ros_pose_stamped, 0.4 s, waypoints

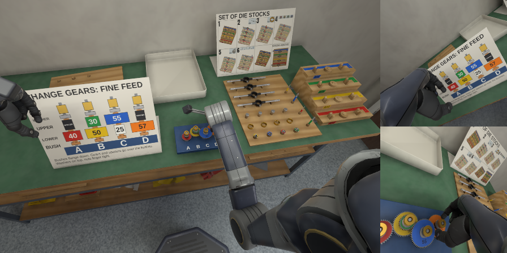R 513 -222 62, -1 0 -100, 87 -49 -1, 14, tips 15 26 124, 15 67 125, 6 44 74, -10 41 66, -21 39 59. L 422 259 348, 0 0 -100, -100 0 0, 14, tips 15 -27 124, 15 -67 126, 7 -44 74, -10 -40 66, -21 -39 59. Base. Head -14 54. Camera 103 -17 682, 56 -14 -81, -25 -97 0
right_pose: {position: {x: 0.5127, y: -0.2217, z: 0.0616}, orientation: {x: -0.864, y: -0.503, z: 0.007, w: 0.003}}
right_gripper: {position: 0.0141}
right_thumb: {thumb_x: 0.0151, thumb_y: 0.0263, thumb_z: 0.1241}
right_index: {index_x: 0.0150, index_y: 0.0673, index_z: 0.1254}
right_middle: {middle_x: 0.0061, middle_y: 0.0435, middle_z: 0.0739}
right_ring: {ring_x: -0.0100, ring_y: 0.0406, ring_z: 0.0662}
right_little: {little_x: -0.0214, little_y: 0.0391, little_z: 0.0592}
left_pose: {position: {x: 0.4223, y: 0.2586, z: 0.3477}, orientation: {x: -0.708, y: 0.706, z: 0.002, w: 0.001}}
left_gripper: {position: 0.0138}
left_thumb: {thumb_x: 0.0152, thumb_y: -0.0267, thumb_z: 0.1244}
left_index: {index_x: 0.0152, index_y: -0.0674, index_z: 0.1255}
left_middle: {middle_x: 0.0065, middle_y: -0.0437, middle_z: 0.0738}
left_ring: {ring_x: -0.0098, ring_y: -0.0400, ring_z: 0.0660}
left_little: {little_x: -0.0210, little_y: -0.0385, little_z: 0.0595}
base: {forward: 0.0000, left: 0.0000, turn_left: 0.000}
head: {pan: -0.249, tilt: 0.950}

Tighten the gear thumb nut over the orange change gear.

right_pose: {position: {x: 0.5131, y: -0.2218, z: 0.0611}, orientation: {x: -0.590, y: -0.808, z: 0.003, w: 0.002}}
right_gripper: {position: 0.0137}
right_thumb: {thumb_x: 0.0155, thumb_y: 0.0267, thumb_z: 0.1241}
right_index: {index_x: 0.0148, index_y: 0.0671, index_z: 0.1254}
right_middle: {middle_x: 0.0064, middle_y: 0.0437, middle_z: 0.0734}
right_ring: {ring_x: -0.0100, ring_y: 0.0407, ring_z: 0.0664}
right_little: {little_x: -0.0209, little_y: 0.0389, little_z: 0.0585}
left_pose: {position: {x: 0.4224, y: 0.2586, z: 0.3477}, orientation: {x: -0.708, y: 0.706, z: 0.002, w: 0.002}}
left_gripper: {position: 0.0135}
left_thumb: {thumb_x: 0.0151, thumb_y: -0.0268, thumb_z: 0.1244}
left_index: {index_x: 0.0151, index_y: -0.0668, index_z: 0.1255}
left_middle: {middle_x: 0.0064, middle_y: -0.0430, middle_z: 0.0738}
left_ring: {ring_x: -0.0099, ring_y: -0.0404, ring_z: 0.0658}
left_little: {little_x: -0.0214, little_y: -0.0390, little_z: 0.0587}
base: {forward: 0.0000, left: 0.0001, turn_left: 0.000}
